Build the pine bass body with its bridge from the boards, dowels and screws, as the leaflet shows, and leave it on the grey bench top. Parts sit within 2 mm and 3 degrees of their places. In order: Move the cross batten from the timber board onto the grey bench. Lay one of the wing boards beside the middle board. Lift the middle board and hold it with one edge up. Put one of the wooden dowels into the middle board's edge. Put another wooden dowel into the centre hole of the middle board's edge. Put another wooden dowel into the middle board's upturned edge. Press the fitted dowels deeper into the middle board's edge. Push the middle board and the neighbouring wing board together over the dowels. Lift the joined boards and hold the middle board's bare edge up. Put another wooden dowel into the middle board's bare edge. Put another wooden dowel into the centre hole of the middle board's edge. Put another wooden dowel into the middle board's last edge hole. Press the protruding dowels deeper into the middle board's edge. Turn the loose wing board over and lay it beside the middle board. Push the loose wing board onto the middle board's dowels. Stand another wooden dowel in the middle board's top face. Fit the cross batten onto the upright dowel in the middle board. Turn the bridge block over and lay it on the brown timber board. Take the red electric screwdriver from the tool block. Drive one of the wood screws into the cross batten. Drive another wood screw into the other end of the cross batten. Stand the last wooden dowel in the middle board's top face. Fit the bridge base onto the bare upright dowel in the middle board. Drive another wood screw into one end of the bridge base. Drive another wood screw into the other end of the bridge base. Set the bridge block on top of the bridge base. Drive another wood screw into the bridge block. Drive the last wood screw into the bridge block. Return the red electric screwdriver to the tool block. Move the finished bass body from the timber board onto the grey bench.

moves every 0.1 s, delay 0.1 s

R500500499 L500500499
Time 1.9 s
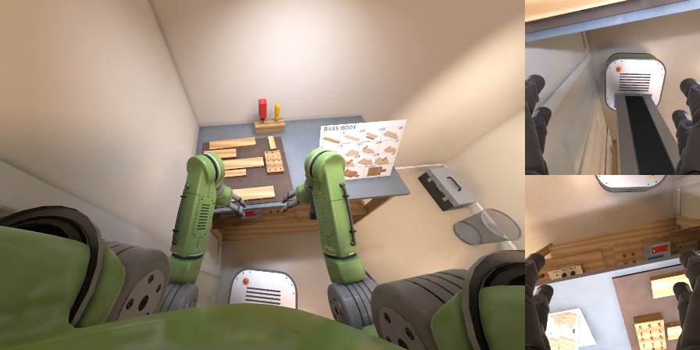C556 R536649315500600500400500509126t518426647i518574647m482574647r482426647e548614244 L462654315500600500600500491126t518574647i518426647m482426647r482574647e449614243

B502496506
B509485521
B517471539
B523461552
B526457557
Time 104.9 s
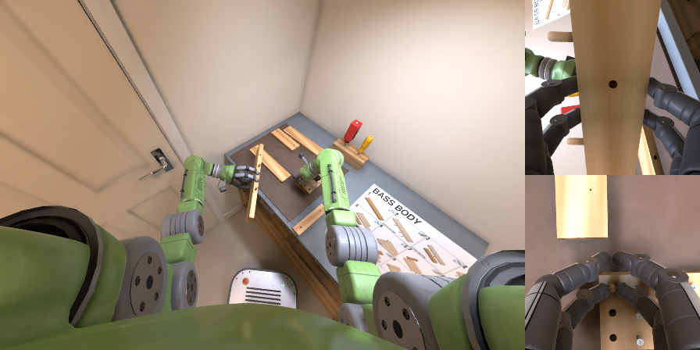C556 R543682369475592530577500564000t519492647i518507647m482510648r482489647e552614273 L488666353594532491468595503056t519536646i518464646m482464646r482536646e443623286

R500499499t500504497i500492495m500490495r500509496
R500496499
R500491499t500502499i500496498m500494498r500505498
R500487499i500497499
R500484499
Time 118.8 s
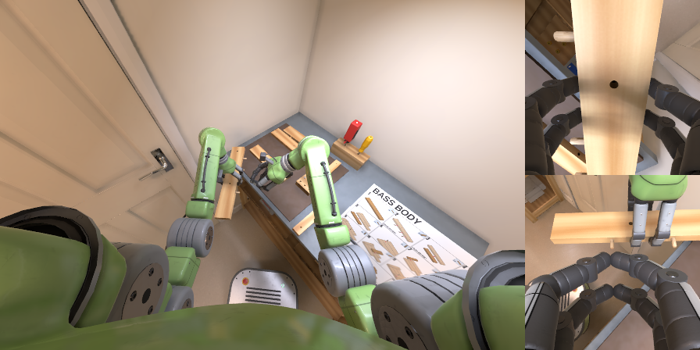C556 R492641338434575505509501600000t519492645i518505646m482507645r482493645e546613261 L462668355509600500401509509056t518537646i518465646m482465646r482537646e452618279

Rt500506497i500491496m500492496r500508496
Rt500518490i500475484m500476485r500524485
Rt500521487i500470479m500471481r500529480 L500498499
Rt500514493i500480488m500481489r500519489
Rt500506497i500490495m500491496r500509496
Rt500499500i500500501m500501500r500499500 B501504495
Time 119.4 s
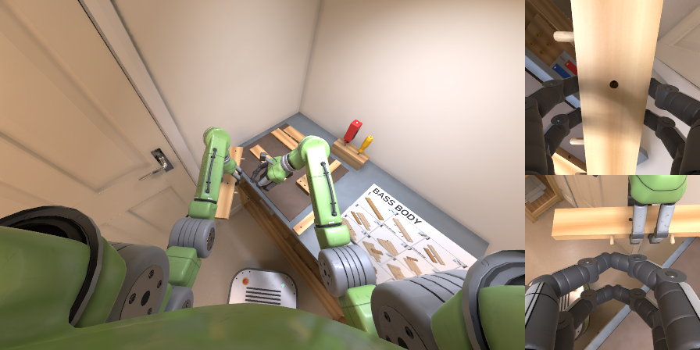C556 R492641338434575505509501600000t519494644i518504644m482505643r482495643e546613261 L460667355501600500400501509056t518537646i518465646m482465646r482537646e453619279

Rt500498500i500502501m500503501r500497501 B504512486
R499499499 B508523476
L497500500500500500500 B511532466
Rt500510495i500486492m500486493r500515493 B514540457
Rt500522487i500470478m500470480r500531480 B517547449
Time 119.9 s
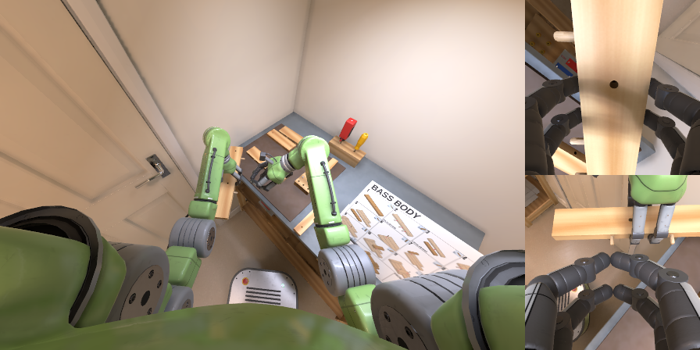C556 R491641338434575505509501600000t519491644i518506646m482508644r482492644e543613262 L459667356500600500400500509056t518537646i518465646m482465646r482537646e451619281

Rt500526483i500465471m500465474r500535473 B519553443
Rt500518489i500474481m500474483r500526482 B520557438
Rt500511494i500482489m500483490r500517490 B522559435
Rt500504498i500492496m500492496r500508496 L500499499 B523560434
Rt500497501i500502501m500502501r500498501 B522559435
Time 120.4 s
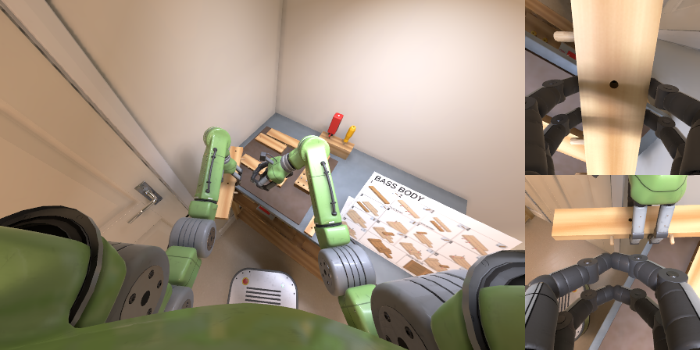C556 R493641338434575505509501600000t519494642i518504644m482505643r482496643e546613262 L460667356500600500400500509056t518537646i518465646m482465646r482537646e453619280

Rt500496502i500503502m500504502r500496502 B521557438
Rt500497501r500497501 B519553442
Rt500502499i500496498m500496498r500504498 B517548448
Rt500516491i500477485m500478486r500522486 B514541456
Rt500527483i500464471m500464473r500536473 B512533465
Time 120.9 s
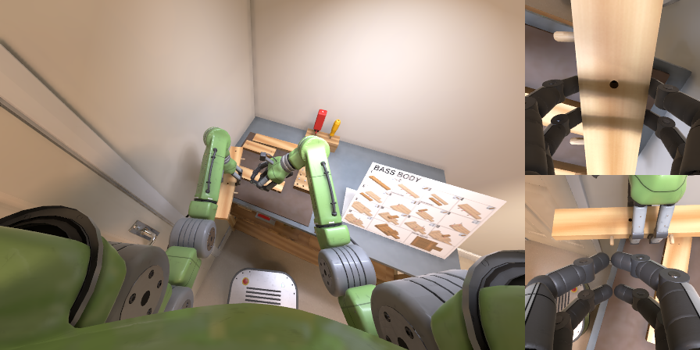C556 R493641338434575505509501600000t519490644i518506645m482508644r482493644e547613260 L461668355501600500400501509056t518537646i518465646m482465646r482537646e455619279

Ri500467473m500467475r500533475 B508524474
Rt500518490i500475483m500475485r500525484 B505514484
Rt500510494i500483490m500484491r500516491
Rt500504498i500492496m500493497r500507497
Rt500497501i500502502m500503502r500497502
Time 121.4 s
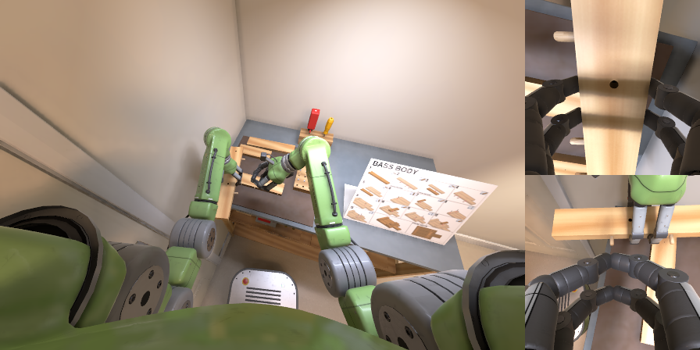C556 R493641337434575505509501600000t519494642i518504643m482505642r482496642e547613260 L461668355501600500400501509056t518537646i518465646m482465646r482537646e455619278

Rt500496501i500504502m500505502r500495502
Rt500497501i500503502
Rt500507497i500490495m500490495r500509495
Rt500520490i500472482m500472484r500527483
Rt500528482i500462469m500462472r500538471
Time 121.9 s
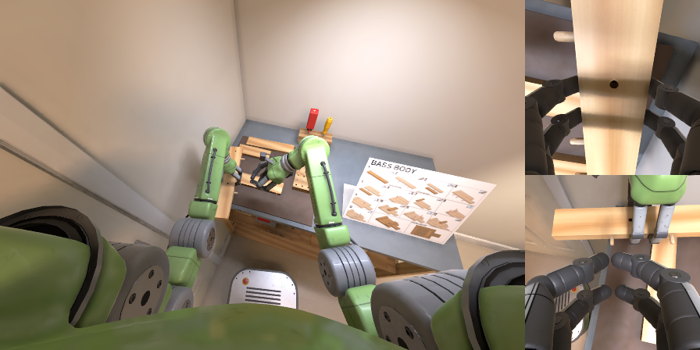C556 R492641338434575505509501600000t519491643i518505645m482508643r482493643e546613261 L460668355500600500400500509056t518537646i518465646m482465646r482537646e453619279

Rt500522486i500469476m500469479r500531478
Rt500515491i500476484m500478486r500523486
Rt500509495i500483490m500485492r500516492
R508499500503496499500t500496502i500498499m500499500r500502500
R520499503507489496500t500455509i500543509m500543509r500458509
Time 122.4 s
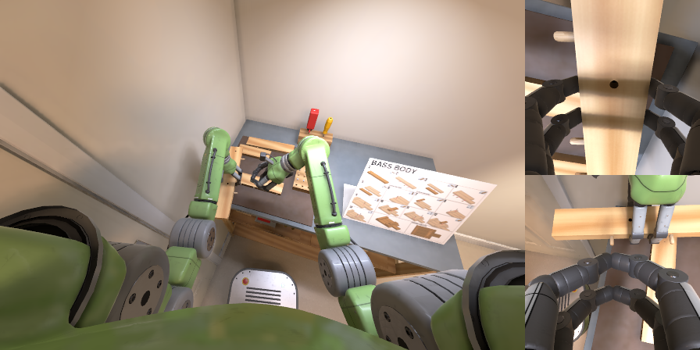C556 R492641338434575505509501600000t519494642i518504644m482505642r482495642e545613261 L460668355500600500400500509056t518537646i518465646m482465646r482537646e453619279

R533498509512482494500t500424501i500579500m500573503r500419499
R543498515516477492500t500425491i500580492m500583489r500416489
R549498514518474491500t499452483i500555482m500556484r500446483
R551499508518472491500i500525487r500480488
R548501501518472491500t500494495i500510494m500508495 L504499497500496500500
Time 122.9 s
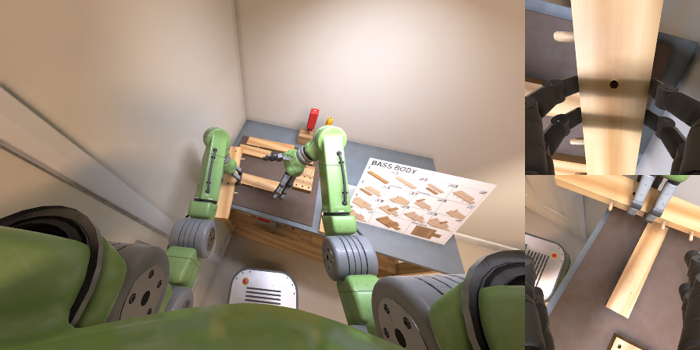C556 R511641343441581502474479594126t519412640i518584643m482586641r482412641e549611267 L460668355501600500400501509056t518537646i518465646m482465646r482537646e453619279

R544502496517472491500t500500499i500502498m500501499r500499498 L508499495501491500500
R538504495516471490500m500499500 L514499493501486500500
R533505495515470490500t500501500m500498500r500501499 L518499492501481500500
R529507496515469490500t500502500i500499499e503498501 L521500493501478500500
R525509497514469491500r500501499 L522501494501478500500
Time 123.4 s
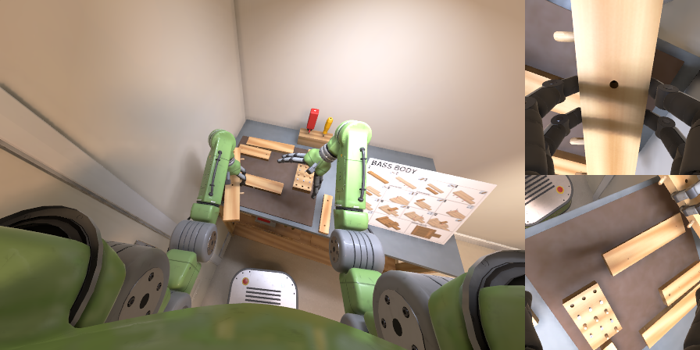C556 R533643343454589501427462557126t518407636i518592637m482592637r482408637e553611270 L465668353500600501401500489056t518537646i518465646m482465646r482537646e454618277

R522510496512469491500m500500499 L523501495500478500500
R520511497511469491500t500501500 L522502494500477500500
R516512498511468491500 L522501493500478500500
R512513498510468491500t500501500i500499500m500499500 L522503491500478500500e506501498
R508514498508468492500e497489495 L522503491501478499500
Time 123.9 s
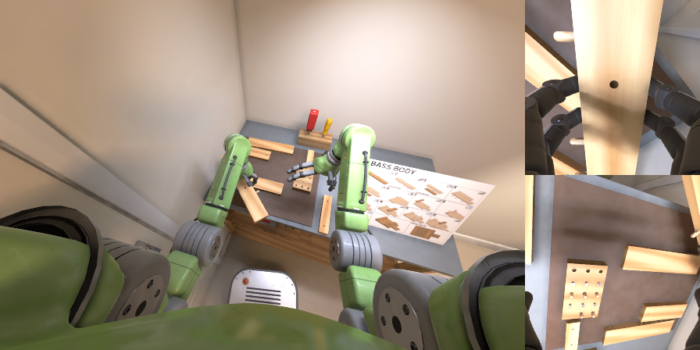C556 R546650342469595500405469498126t518409636i518591636m482591636r482409636e553615270 L477670350499600501414499449056t518537646i518465646m482465646r482537646e458617275

R505516498507467492500e496489494 L521504490500478499500e505501498
R502517500508466491500e495505498 L521503490500477499500e506499499
R496522499507467492500 L520506489500478500500
R492519502506467492500 L520504489500478500500
R488523500504467492500 L519507486500478500500
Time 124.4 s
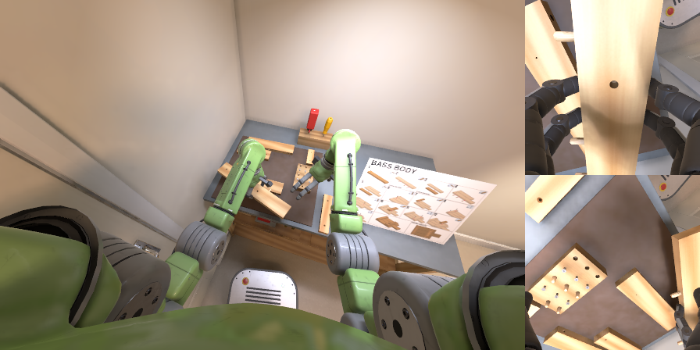C556 R548658342484599498422486439126t518410636i518590636m482590636r482409636e551616269 L489672346498600501442500418056t518537646i518465646m482465646r482537646e461615274

R487522495503469492500 L515513487500480500500
R487520488503473493500 L513520489500484499500i500545481m500544481
R489516489503478495500 L508523493500491499500
R491512494502483496500 L503521497
R495507499501490498500 L500514499
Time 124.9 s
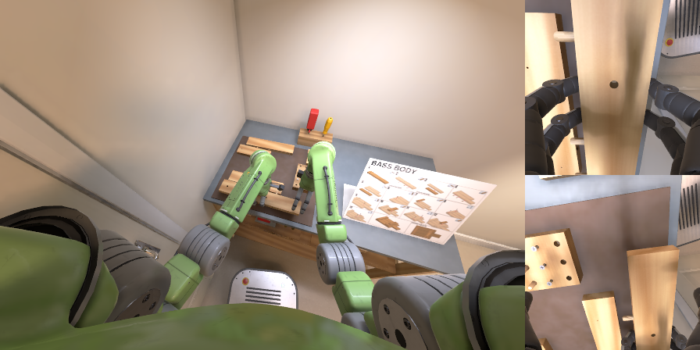C556 R542670340498600499463499407126t518410636i518590636m482590636r482409636e547626265 L497681340498600500471500404056t518537646i518465646m482465646r482537646e462617272

hold
hold
hold
hold
hold
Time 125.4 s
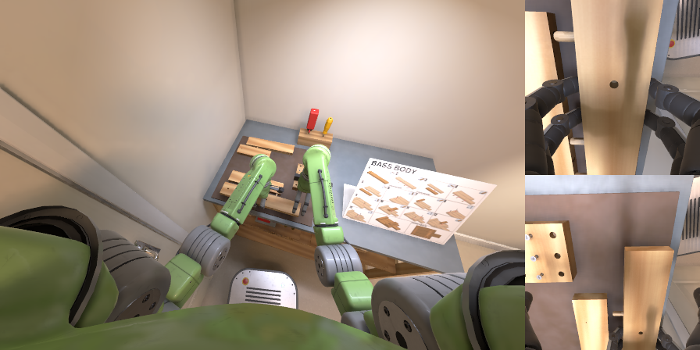C556 R541672340500600500472500404126t518410636i518590636m482590636r482409636e547628265 L497685340498600500471500404056t518537646i518465646m482465646r482537646e462618271

R499499499
R498500499 L499499499
hold
hold
R500499499 L499502500
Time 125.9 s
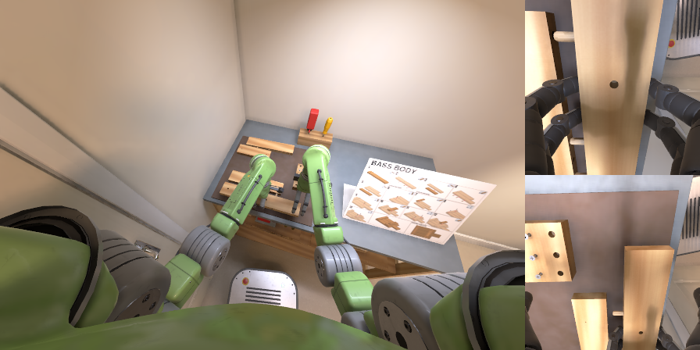C556 R541672340499600500471500404126t518410636i518590636m482590636r482409636e547628265 L497685340499600500470500404056t518537646i518465646m482465646r482537646e462618272

L499507500t500474494i499537487m499537487r499461487
L499510500t500480496i499529491m499529491r499469492
L499511501t501484498i499524494m499523494r499474495
L499510500t501486499i499520496m499520496r499478496
L499507499t500488499i499517497m499517497r499480497
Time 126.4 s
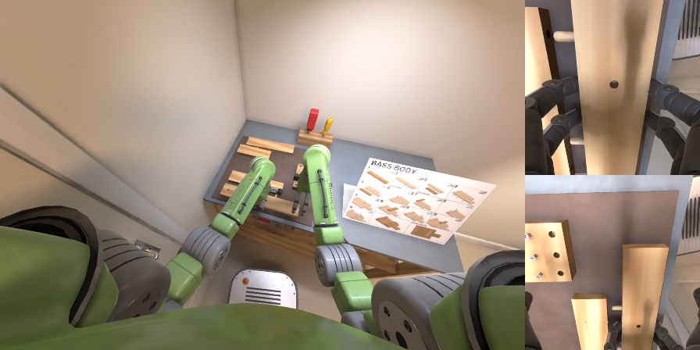C556 R541672340500600500471500404126t518410636i518590636m482590636r482409636e547628265 L497689341499600500471500404057t518538646i518465646m482465646r482538646e462620272

L500503499t500489499i499515497m499514497r499482497
Lt500490498i499514497m499513497r499483497
Lt500491499i499512498m499512498r499484498
Li499512498m499512498r499485498
Lt500492499i499512498m499511498r499486498
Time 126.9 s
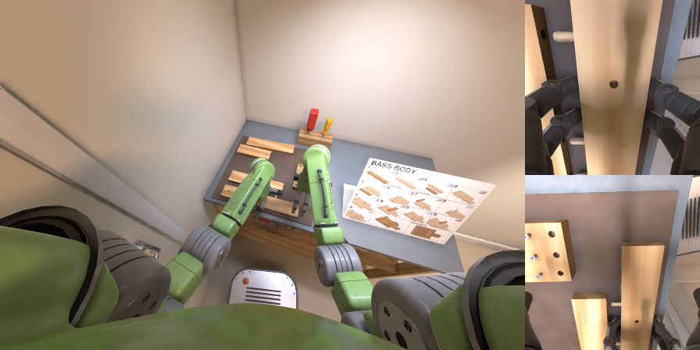C556 R541672340500600500471500404126t518410636i518590636m482590636r482409636e547628265 L497691341499600500471500404058t519538646i518464646m482464646r482538646e462620273

Li499512498m499511498r499486498
L500498499t500493499i499511498m499511498r499487498
L500497499i499511498m499511498r499487498
L500498499i499511498m499510498r499487498
Li499511498m499510498r499487498
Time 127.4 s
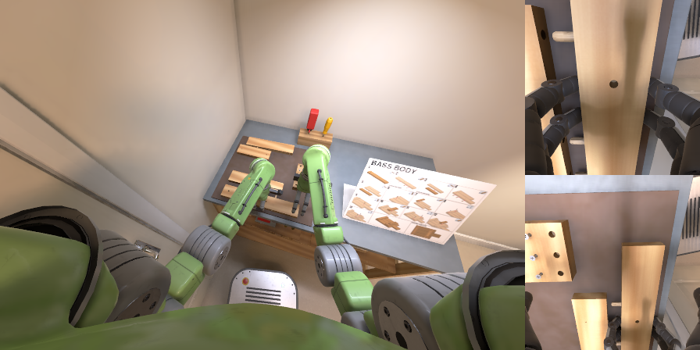C556 R541672340499600500471500404126t518410636i518590636m482590636r482409636e547628265 L497691341499600500471500404059t519538646i518463646m482464646r482538646e462620272

L500500499
L500500499
L500500499
hold
hold
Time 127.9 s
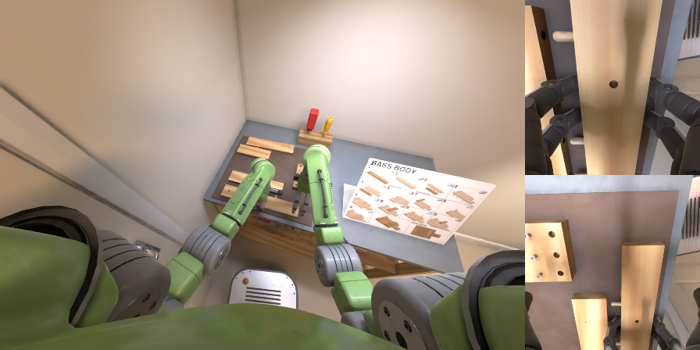C556 R541672340500600500471500404126t518410636i518590636m482590636r482409636e547628265 L497691341499600500471500404059t519538646i518463646m482463646r482538646e462620273

hold
hold
hold
hold
hold
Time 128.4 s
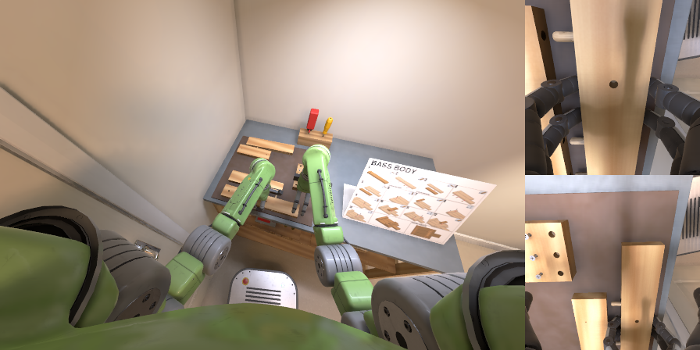C556 R541672340499600500471500404126t518410636i518590636m482590636r482409636e547628265 L497691341499600500471500404059t519538646i518463646m482463646r482538646e462620273

hold
Lr499488498
Lt500497500i500505500m500505500r500494500
Lt500501500i500500501m500499500r500500501
Li500499500r500501500
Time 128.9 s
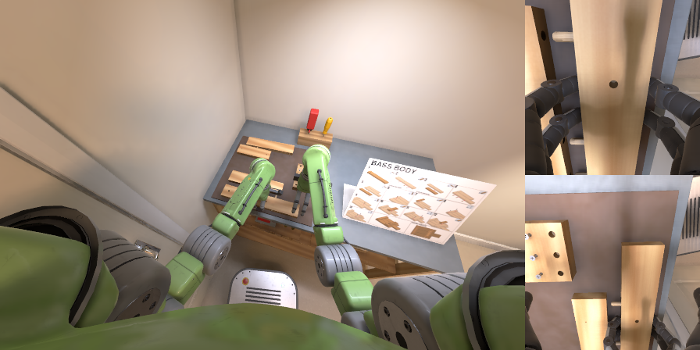C556 R541672340499600500471500404126t518410636i518590636m482590636r482409636e547628265 L497691341499600500471500404059t519538646i518463646m482463646r482538646e462620273

L499501499t500502500i500499500m500498500r500501500
Lt500502500i500498500m500498500r500502500
L500500499t500503500i500497500m500497500r500503500
Lt500504500i500494500m500495500r500505500
Li500493500r500504500
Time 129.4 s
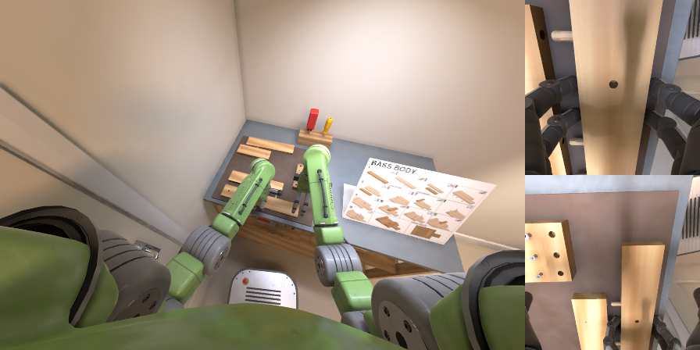C556 R541672340499600500471500404126t518410636i518590636m482590636r482409636e547628265 L497692341498600500471500404065t519541647i518461646m482460646r482541647e462621272

Li500496500
Li500499500
L500498499
L500495499
L500490499
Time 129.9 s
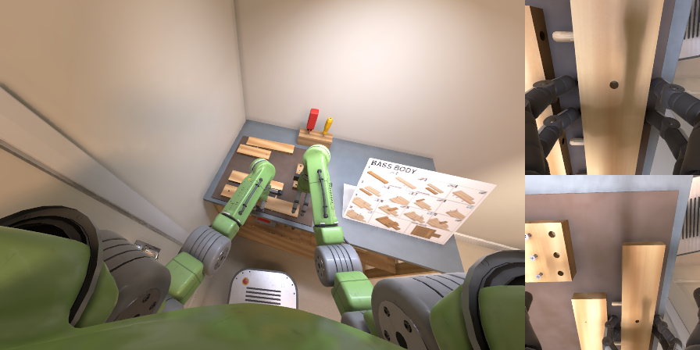C556 R541672340499600500471500404126t518410636i518590636m482590636r482409636e547628265 L497692341498600500471500404073t519544647i518455647m482456646r482544647e462620272

L500484499
L500481499
L500479499
L500484499500500501500
L500492499
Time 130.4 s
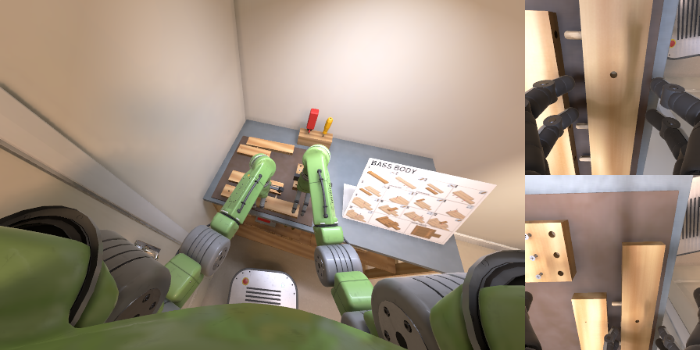C556 R541672340499600500471500404126t518410636i518590636m482590636r482409636e547628265 L497683341499600501471500404073t519544647i518455647m482456646r482544647e462618272

hold
hold
hold
hold
R497500500 L497500500500508500500t500503500i500497500m500496500r500503500
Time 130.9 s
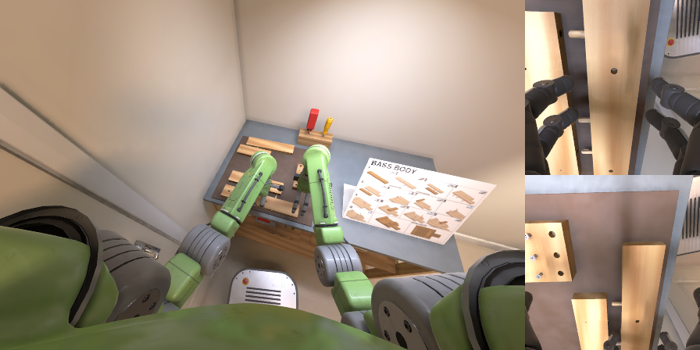C556 R541672340499600500471500404126t518410636i518590636m482590636r482409636e547628265 L497682341498600501470500404073t519544647i518455647m482456646r482544647e462617272

R494501501 L494500503500517500500t500509500i500492500m500491500r500509500
R491503502 L491500505499526500500t500514500i500486500m500486500r500514500
R489504502 L489499507499533500500t500517500i500483500m500483500r500517500
R487504503 L488500508500536500500t500515500i500482500m500482500r500518499
R487503503 L488500508500536500500t500517499i500482499m500482499r500518499
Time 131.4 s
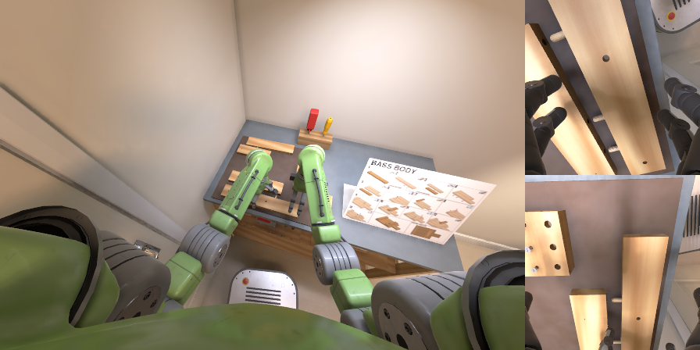C556 R537673341500600500471500404126t518410636i518590636m482590636r482409636e546628266 L493682344498600500433499426105t519561647i518440647m482440647r482560647e462618273

R488503503 L488500507499536500500t500516497i500482496m500482496r500518496
R489504502 L488500507499536500500t500517493i500483492m500483492r500517492
R489504502 L488500507500535500500t500516490i500485490m500484490r500515490
R488503502 L488500507500535500500t500512492r500511492
R488503502 L489499507500536500500
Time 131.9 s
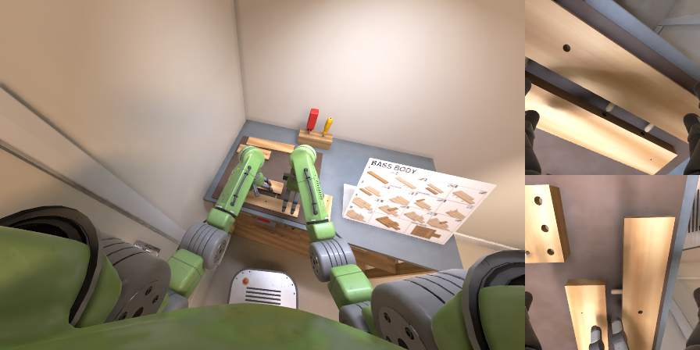C556 R530676343500600500471500404126t518410636i518590636m482590636r482409636e544628268 L486682348499600500402499482126t519587639i518414639m482414639r482586639e460620275

R488504502 L489500507500536500500i500497498
R488504503 L488500508500536500500
R488504503 L488500508500536500500
R488503503 L489500507500536500500
R488503502500501500500 L489500507500536500500
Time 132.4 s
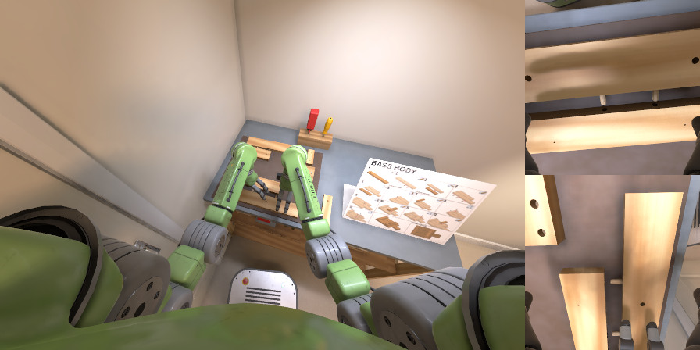C556 R524678345500600500471500404126t518410636i518590636m482590636r482409636e542628270 L480683353500600500412500548126t519591636i518410636m482409636r482590636e459622278

R488504502 L488499507500535500500
R488504502 L488499507500535500500
R488504502 L489500507500536500500
R489503503 L489500507501536500500
R488503503 L489500507501536500500
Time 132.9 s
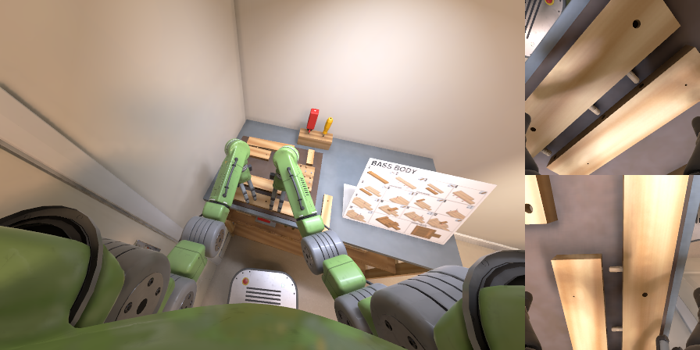C556 R518681346500600500471500404126t518410636i518590636m482590636r482409636e540628273 L474683357500600500461500592126t519591636i518410636m482409636r482590636e458624281

R489504502 L489500506500533500500
R494502501 L493499504500521501500
hold
hold
R500499498
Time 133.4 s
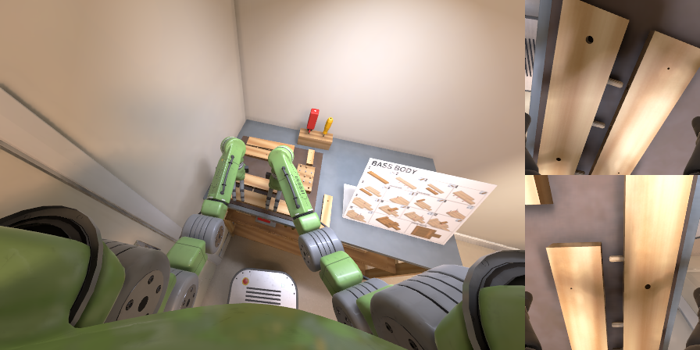C556 R514682348500600500471500404126t518410636i518590636m482590636r482409636e538627274 L471683359500600500499500600126t519591636i518410636m482409636r482590636e457625283

hold
hold
R497501501 L497500502500511499500
R493502502 L494500505500522499500
R493502501 L494499505500522500500
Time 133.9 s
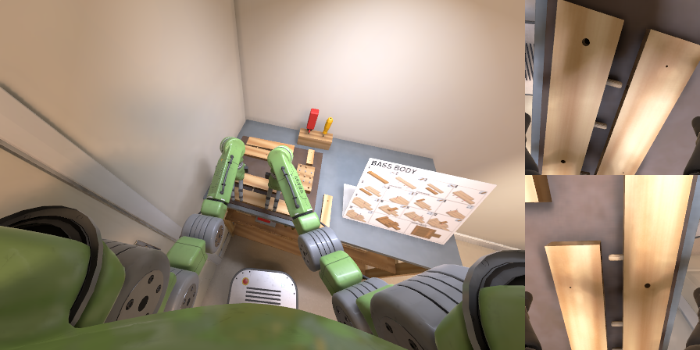C556 R513682348500600500471500404126t518410636i518590636m482590636r482409636e537627275 L470683360500600500509500600126t519591636i518410636m482409636r482590636e457625284

R495502500 L495499503500516500500
L497499501501509500500
R499499499
hold
hold
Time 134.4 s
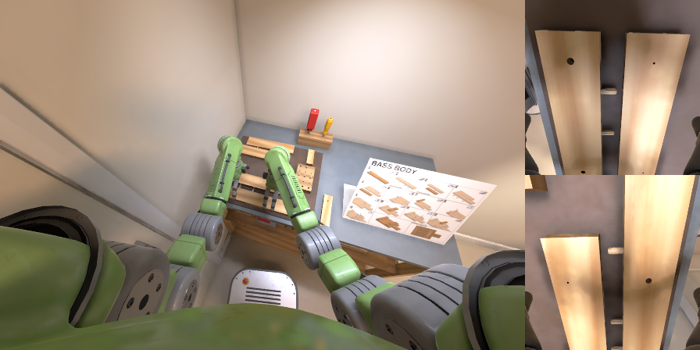C556 R511683348500600500471500404126t518410636i518590636m482590636r482409636e537627276 L468683362500600500530500596126t519591636i518410636m482409636r482590636e456626285

hold
hold
R501500500 L501499499
L501499499
hold
R501499499
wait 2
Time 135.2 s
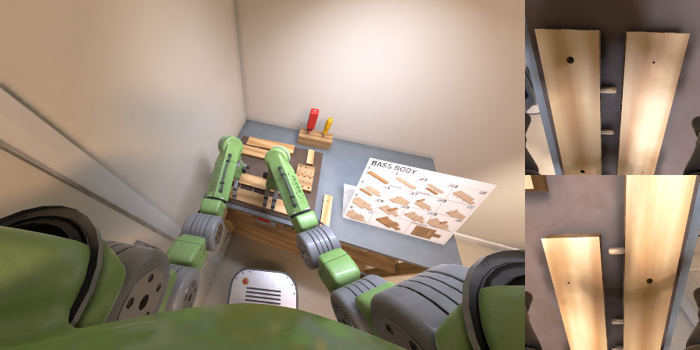C556 R511683349500600500471500404126t518410636i518590636m482590636r482409636e537627276 L468683362500600500529500596126t519591636i518410636m482409636r482590636e456626285

R500503498501500499500 L500503499
R500507498 L500508499
R500513498 L500513499
R500517499 L500516499500500500500
R500517499 L500516499
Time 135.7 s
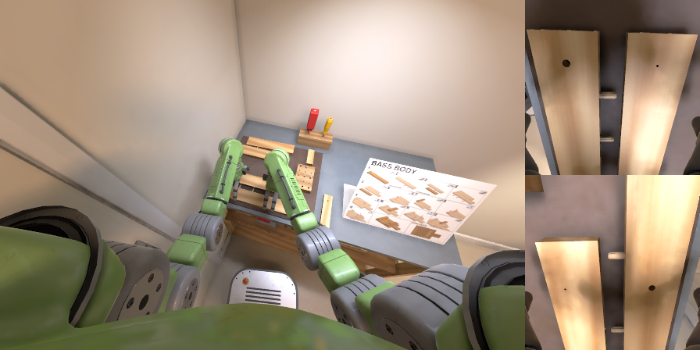C556 R511687348501600500471501404126t518410636i518590636m482590636r482409636e537628275 L468687362500600500529500596126t519591636i518410636m482409636r482590636e456626285

R501514499 L500514499
R501511499 L500511498
R500508499 L501508498
L501504499
hold
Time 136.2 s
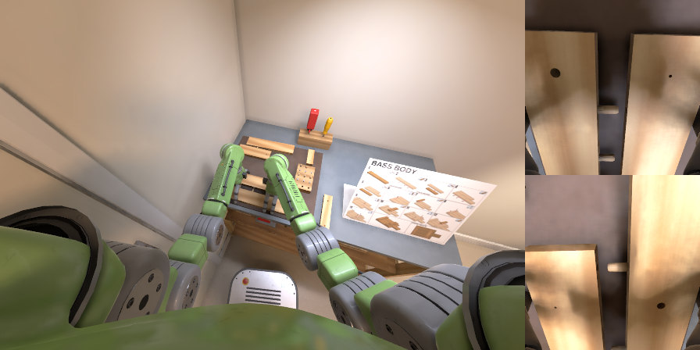C556 R511694348501600500471500404126t518410636i518590636m482590636r482409636e537630275 L468694361500600500529500596126t519591636i518410636m482409636r482590636e456628285

R501499499 L500499499
hold
Rt500503502i500497502m500497502r500504502 Lt500496503i500502502m500503502r500498502
R500499499t500509506i500491506m500492506r500509506 L500498499t500490507i500508506m500508506r500492506
R500498498499500501500t500512508i500488508m500488508r500512508 Lt500487509i500512508m500512508r500488508
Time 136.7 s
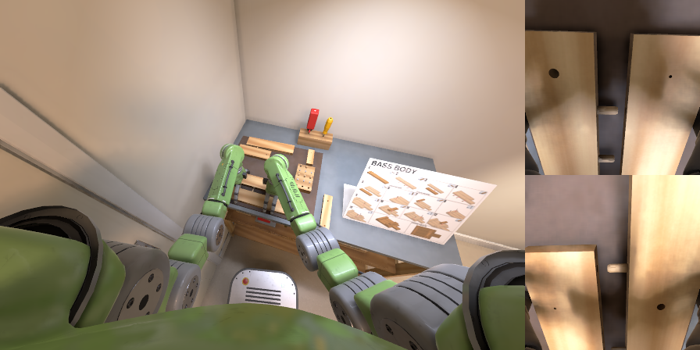C556 R511694348501600501471501404126t518411637i518589637m482589637r482411637e537630275 L468694362500600500529500596126t519589637i518410637m482411636r482590637e456628285

Rt500511507i500498501m500498501r500511507 L500497499t500488508i500513508m500512508r500487508
R500499499500500500500t500510505i500503497m500503497r500496497 Lt500502498i500499499m500499499r500488506
Rt500510504 L500499498t500500499i500501501m500501501r500499500
R500500498t500503501i500500501m500500501r500499500 Lt500487504i500521507m500521507r500482506
Rt500509503i500479509m500479509r500524510 L500499499t500472508i500544510m500544510r500459508
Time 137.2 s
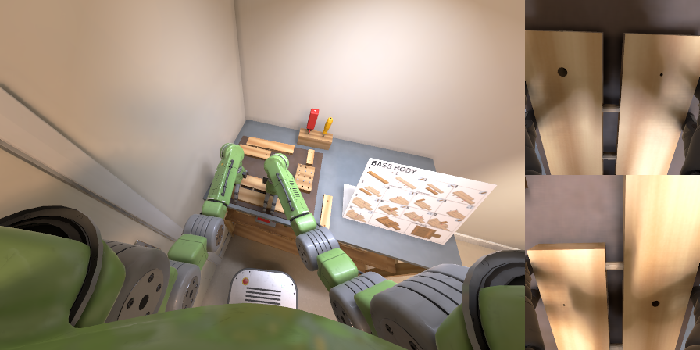C556 R511693349500600501471501404126t518423644i518587638m482587638r482414639e537630275 L468693361500600500529500596126t519581642i518417642m482417642r482579643e456628285

R500500498t500523505i500458512m500457512r500546512 L500498499t500463508i500559507m500559507r500442506
R500499498t500535506i500443508m500443508r500559507 L501499499t500466506r500444504
R501500499t500533505i500451505m500452505r500552504 L501499499t500468505r500447503
R501501499 Li500548502r500449502
Rt500528504m500458503r500548502 Lm500547502
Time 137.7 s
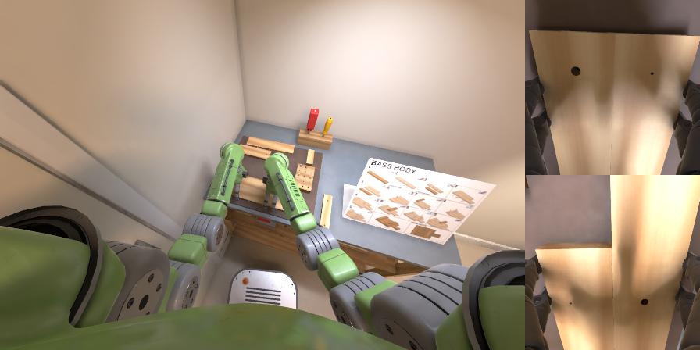C556 R511692349500600501471501404121t518432647i518569646m482569646r482432647e537629276 L468692362500600500529500596121t519569647i518432647m482432647r482568647e456628286

Le501505502
Rt500528503m500457503
hold
hold
hold
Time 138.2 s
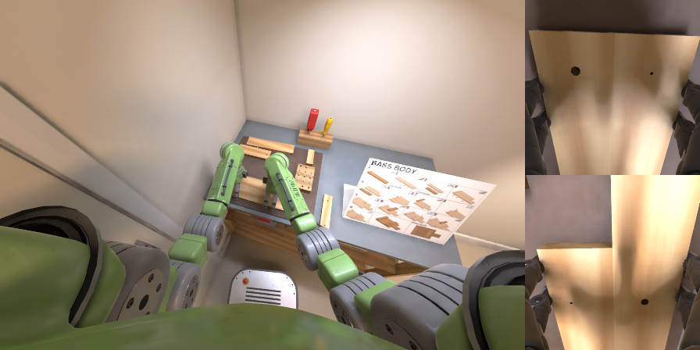C556 R511692349500600501471501404121t518432647i518569646m482569646r482432647e537629275 L468692362500600500529500596121t519569647i518432647m482432647r482568647e456629285

hold
hold
hold
hold
hold
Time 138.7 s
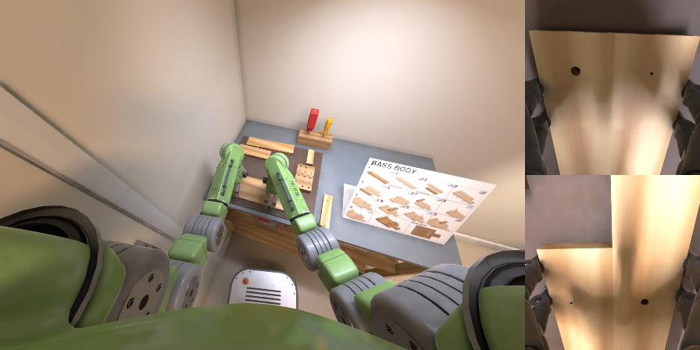C556 R511692349500600501471501404121t518432647i518569646m482569646r482432647e537629275 L468692362500600500529500596121t519569647i518432647m482432647r482568647e456629285

hold
hold
hold
Rt500529503i500458503m500458503
hold
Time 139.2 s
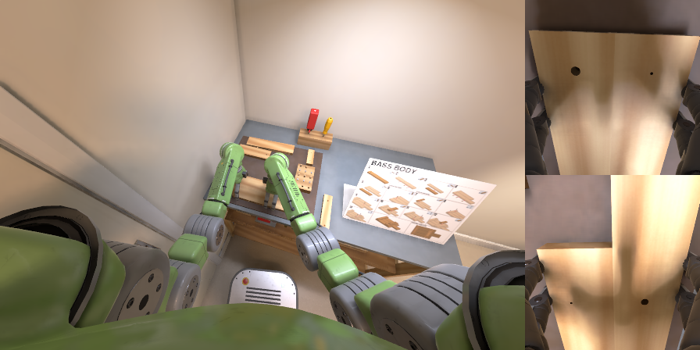C556 R511692349500600501471501404121t518432647i518569646m482569646r482432647e537629275 L468692362500600500529500596121t519569647i518432647m482432647r482568647e456629285

hold
hold
hold
hold
hold
